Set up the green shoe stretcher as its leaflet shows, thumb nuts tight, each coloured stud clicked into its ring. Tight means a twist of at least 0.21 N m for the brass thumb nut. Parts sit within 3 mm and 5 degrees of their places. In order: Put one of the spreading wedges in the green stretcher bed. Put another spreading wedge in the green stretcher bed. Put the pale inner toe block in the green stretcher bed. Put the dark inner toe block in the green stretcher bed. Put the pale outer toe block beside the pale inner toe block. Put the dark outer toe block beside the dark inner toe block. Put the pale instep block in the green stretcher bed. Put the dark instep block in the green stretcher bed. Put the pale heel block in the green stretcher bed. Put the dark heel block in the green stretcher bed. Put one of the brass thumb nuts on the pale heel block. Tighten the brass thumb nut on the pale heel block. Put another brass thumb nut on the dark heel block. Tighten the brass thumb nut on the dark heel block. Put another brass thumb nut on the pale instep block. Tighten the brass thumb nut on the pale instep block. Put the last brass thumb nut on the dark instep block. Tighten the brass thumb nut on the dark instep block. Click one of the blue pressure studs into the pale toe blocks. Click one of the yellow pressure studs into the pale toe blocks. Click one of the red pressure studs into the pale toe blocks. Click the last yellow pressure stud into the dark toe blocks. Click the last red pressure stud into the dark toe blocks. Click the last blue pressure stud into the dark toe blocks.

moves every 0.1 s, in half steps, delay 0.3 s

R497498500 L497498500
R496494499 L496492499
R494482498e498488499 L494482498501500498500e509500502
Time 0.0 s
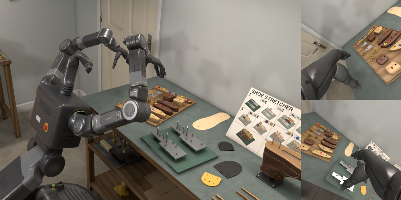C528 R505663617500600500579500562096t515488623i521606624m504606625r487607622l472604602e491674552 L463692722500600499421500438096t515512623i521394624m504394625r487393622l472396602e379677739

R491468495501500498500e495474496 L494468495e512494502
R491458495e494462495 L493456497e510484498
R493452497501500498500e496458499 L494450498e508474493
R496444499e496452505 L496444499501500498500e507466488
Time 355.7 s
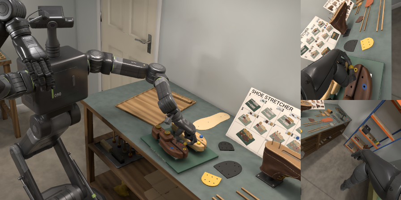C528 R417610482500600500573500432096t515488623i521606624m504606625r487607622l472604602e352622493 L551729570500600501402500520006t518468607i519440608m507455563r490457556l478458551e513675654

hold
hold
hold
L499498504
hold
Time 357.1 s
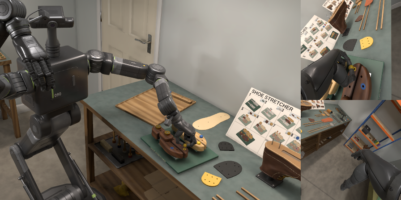C528 R417609482500600500573500432096t515488623i521606624m504606625r487607622l472604602e352622493 L551731570500600500402500520006t518468607i519440608m507455563r490457556l478458551e513676654

L499504502
hold
L499500502
hold
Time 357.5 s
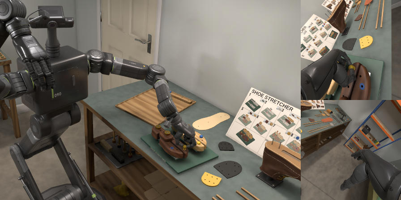C528 R417609482500600500573500432096t515488623i521606624m504606625r487607622l472604602e352622493 L551733571500600500402500520006t518468607i519440608m507455563r490457556l478458551e513677654

L499498502
hold
L499500502t502488494i502513493m500500501r500500501l500501501
L499502502t502481488i503519487
L500504500t503478486i503521485
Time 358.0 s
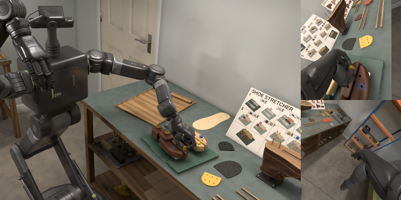C528 R417609482500600500573500432096t515488623i521606624m504606625r487607622l472604602e352622493 L551734571500600500402500520006t518468607i519440608m507455563r490457556l478458551e513677654

L498504499t503477486i502522485r500500499l501500500
L497506500m500500499
L499508502t503476485
L499510502t503476484
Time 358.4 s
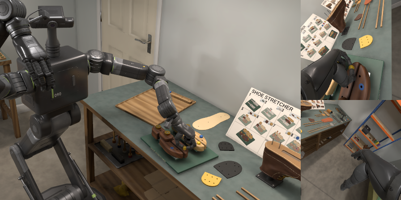C528 R417609482500600500573500432096t515488623i521606624m504606625r487607622l472604602e352622493 L551735570500600500402500520006t518468607i519441608m507455564r490457557l478459551e513677654

L499518502
L499526502
L499532502
L499536502
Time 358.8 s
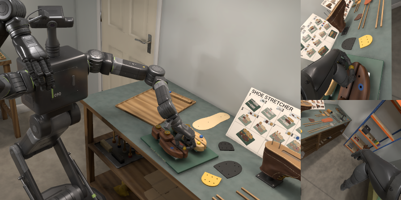C528 R417609482500600500573500432096t515488623i521606624m504606625r487607622l472604602e352622493 L551735570501600500402501520005t518468608i519441608m507455563r490457556l478459551e513678654

hold
hold
hold
L499520502t502480489i504519489l500499500
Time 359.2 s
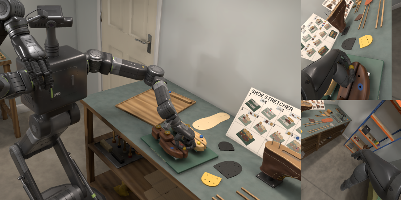C528 R416609483500600500573500432096t515488623i521606624m504606625r487607622l472604602e352622493 L551736571501600499402502519006t518468607i519440608m507455563r490457556l478459551e512679654

L499508502t501482491i503517491
L499502502t501484492i503516492
L499496502t501486493i503514493
L499492502t501487493i503513493
L497490500
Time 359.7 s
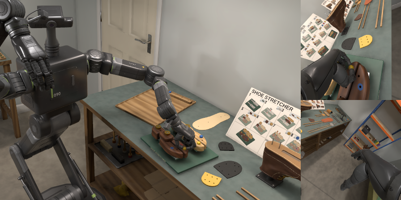C528 R417609482500600500573500432096t515488623i521606624m504606625r487607622l472604602e352622493 L551736570501600499402501520006t518468607i518440608m507455563r490457556l478458551e512678654

Lt500488493i499511493
Li498511494
hold
Lt502489494i501511494
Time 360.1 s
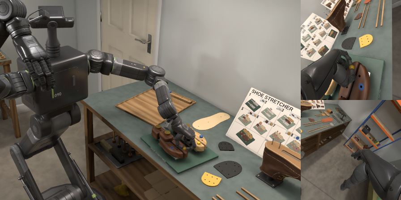C528 R417609482500600500573500432096t515488623i521606624m504606625r487607622l472604602e352622493 L552735571500600500402500519005t518468607i522441608m507455563r490457556l478458551e513678654

hold
Lt501494497i501506497
Lt499500500i500500499
Lt499501500i500499500
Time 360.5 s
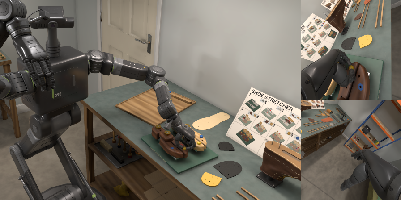C528 R417609482500600500573500432096t515488623i521606624m504606625r487607622l472604602e351622493 L551735570500600500402500520005t517468608i518441609m507455563r490457556l478458551e513678654

Lt499502500i500498500
Lt500504500i499494500m500501502r500501502l500501501
Lt500505500i499493499m500501506r500500504l500502503
Lt500503499m500502507r500501504l501502506
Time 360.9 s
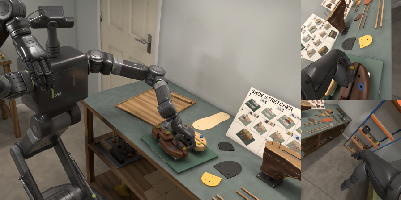C528 R417609482500600500573500432096t515488623i521606624m504606625r487607622l472604602e351622493 L551734570500600500402500520005t517468608i518440609m507455563r490457556l478458551e513678654

Li500498499m500501507r500502507l500501504
L499498502m500500506
Lr500501504l500500502
L499482502r500500502e503484503
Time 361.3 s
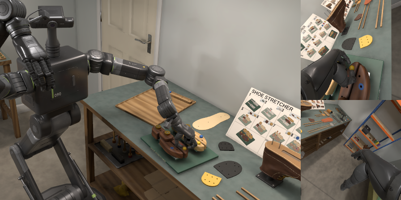C528 R417609482500600500573500432096t515488623i521606624m504606625r487607622l472604602e352622493 L551734570500600500402500520013t517473607i517434608m507456568r490458559l478460554e513678654

L499454504
L497434526500494500500r500500501l500500501
L488436565500484500500
L483452604500474500500m500500501
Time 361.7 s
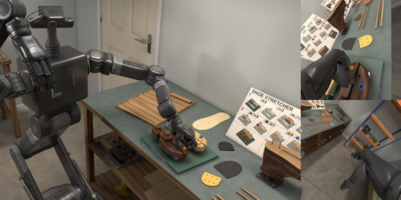C528 R417609482500600500573500432096t515488623i521606624m504606625r487607622l472604602e352622493 L551733570500600500402500520013t517473607i517433608m507456574r490460565l478460558e513675654

L480476630500468500500l501501501
L478494642500466500500
L476500648500464500500
L477500646502464501500
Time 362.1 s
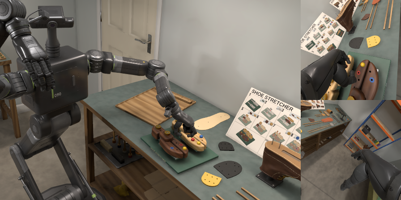C528 R417610482500600500573500432096t515488623i521606624m504606625r487607622l472604602e352622493 L550722581501600500401501510013t517473607i517433608m507456574r490460566l478460558e512672663

L477500646500464503500
L477500646500464503500
L476498645502466501500
L476498645502466501500
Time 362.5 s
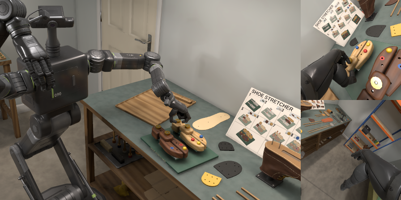C528 R417609483500600500573500432096t515488623i521606624m504606625r487607622l472604602e352622493 L545722613501600500401501483013t517473607i517433608m507456574r490460566l479461559e503667690

L477498643500466500500
L477498643500464500500e417454574
L477500643502464501500
L478500639502464501500
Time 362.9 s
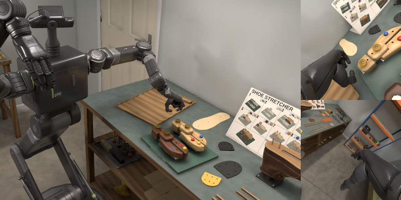C528 R417609483500600500573500432096t515488623i521606624m504606625r487607622l472604602e352622493 L541722638500600500407500463013t517473607i517433608m507456574r490460566l479461559e493660704

L478498642502464501500
L478498642500464500500
L478498642500466500500
L477498640502466501500e424472524
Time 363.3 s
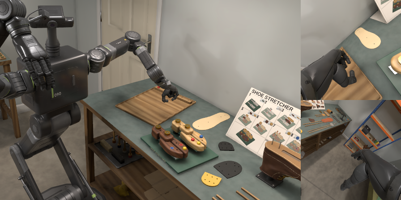C528 R417609483500600500573500432096t515488623i521606624m504606625r487607622l472604602e352622493 L536722667500600500419500441013t517473607i517433608m507456574r490460566l479461559e476651717

L478498642502466501500e431480519
L478498642501464498500
L479498640501464498500
L478498642502464501500
